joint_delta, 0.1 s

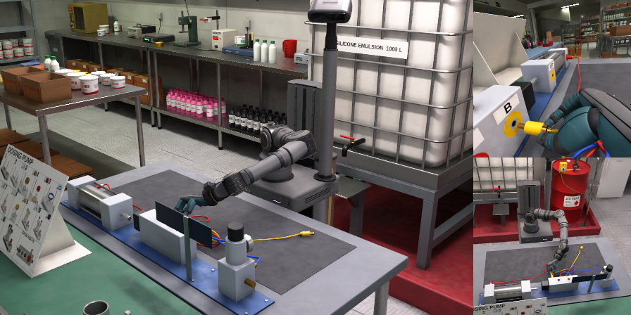R joints -70 76 -75 85 17 36 135, 635 91 937, 78 -3 -62, -4 -100 0, 3, tips 12 28 104, 13 50 106, 5 38 54. Torso joints 528. Base. Camera 1543 1315 1696, -65 -68 -34, -72 70 -2

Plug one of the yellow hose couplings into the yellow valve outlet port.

R503502501495502499503497t500507498i501493498m500500500 B500500500
